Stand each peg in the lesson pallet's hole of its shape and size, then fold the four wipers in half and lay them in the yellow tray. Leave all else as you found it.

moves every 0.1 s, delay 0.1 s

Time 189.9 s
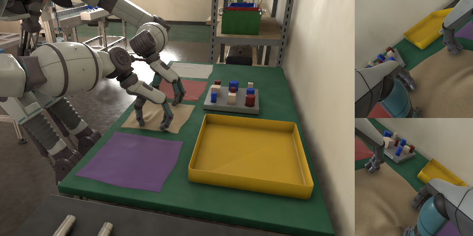C528 R477620467498600500600502492055t523518653i529593654m505593654e377545382 L487621518498600500407498536049t521476653i530407654m506406654e472571643

Rt499517498i500493499m501497499 Lm500499501
Rt500526496i500487498m501493499 Li500495501
Rt501524495i500485497m500492498 Lm500500501
Rt501513497i500491498m500493499 Li500496502
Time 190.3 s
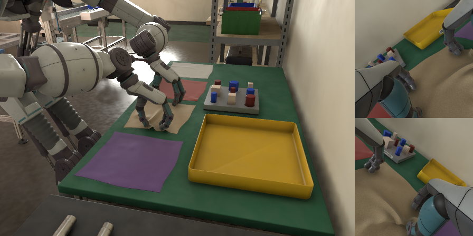C528 R477620467498600500600502492023t522541650i529581653m506588653e377545382 L487621518498600500407498536048t521476653i530407654m506407654e472571643

Rt500502500i500498500m500495500
Rt499494503i500502502 Lm499500501
Rt499493503i500503502m500498501
R500501500500500500500t499494502m500498501 Li500495500m500501500
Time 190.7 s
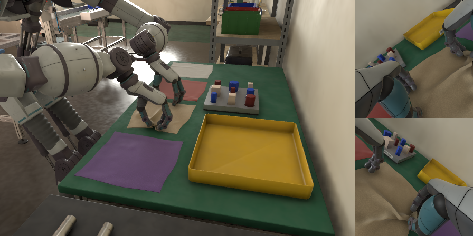C528 R477620467498600500600502492021t522541651i529580653m506585653e377545382 L487621518498600500407498536047t521476653i530409656m505407655e473571643

R499502500500500499500m500497501 L501504500500499499500m500501500
R499502500500500497500t500497501 L500504501499499498500
R499502500500500496500i501501501m500498500 L500503501499500497500
R499502500500500497500t500498501 L500503501499500497500m500501500
